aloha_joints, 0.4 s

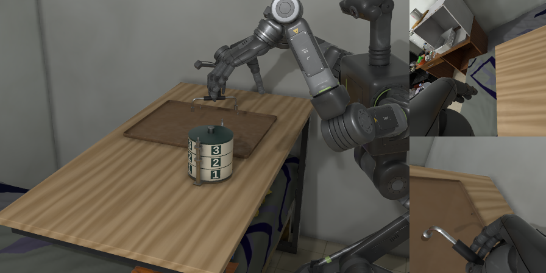R joints 120 59 -118 100 65 -100 118, 503 -441 136, 1 -5 -100, 16 -99 6, 13, tips 16 31 124, 22 59 126, 4 58 125, -12 55 122, -27 55 109. L joints 108 44 -42 83 66 -114 26, 525 318 423, 0 0 -100, -100 0 0, 96, tips 15 12 123, 21 -106 124, 4 -106 125, -13 -107 122, -28 -104 102. Torso joints 214. Base. Camera 709 1498 832, -8 -91 -41, -100 9 1
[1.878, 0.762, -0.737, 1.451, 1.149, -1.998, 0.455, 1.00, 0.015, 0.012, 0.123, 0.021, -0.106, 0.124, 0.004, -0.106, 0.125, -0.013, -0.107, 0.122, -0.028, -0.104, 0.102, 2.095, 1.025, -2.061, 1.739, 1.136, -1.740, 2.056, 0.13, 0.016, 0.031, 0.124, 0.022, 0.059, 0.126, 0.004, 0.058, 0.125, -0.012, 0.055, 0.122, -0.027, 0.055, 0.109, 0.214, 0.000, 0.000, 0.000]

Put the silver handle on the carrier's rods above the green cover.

[1.872, 0.764, -0.737, 1.455, 1.150, -1.996, 0.457, 1.00, 0.015, 0.012, 0.123, 0.021, -0.106, 0.124, 0.004, -0.106, 0.125, -0.013, -0.107, 0.122, -0.028, -0.104, 0.102, 2.117, 0.866, -1.993, 1.832, 1.202, -1.756, 2.054, 0.00, 0.015, 0.043, 0.121, 0.021, 0.053, 0.123, 0.004, 0.055, 0.124, -0.012, 0.054, 0.122, -0.027, 0.056, 0.109, 0.216, 0.000, 0.000, 0.000]
